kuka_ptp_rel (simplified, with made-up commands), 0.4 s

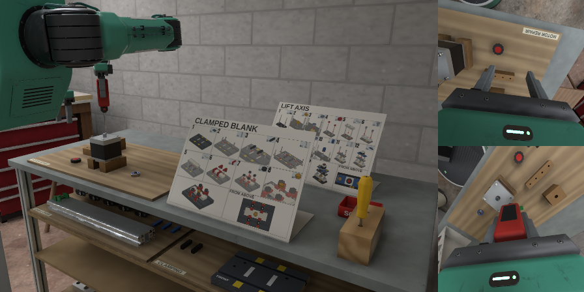R joints 93 1 -92 79 -86 88 -56, 570 121 305, -1 0 -100, 72 70 0, 42. L joints 89 57 -105 111 -96 76 -136, 528 298 195, 0 0 -100, 19 98 0, 64. Torso joints 807. Base. Camera -552 -845 490, 89 37 -28, 38 -92 0

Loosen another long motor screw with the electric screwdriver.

R: PTP_REL {A1 3.28, A2 6.27, A3 1.12, A4 7.78, A5 2.56, A6 1.50, A7 1.49}
R: GRIP(27.7)
L: PTP_REL {A1 0.27, A2 0.21, A3 0.06, A4 0.86, A5 -0.18, A6 0.27, A7 0.66}
SET_torso({t1 -0.8})
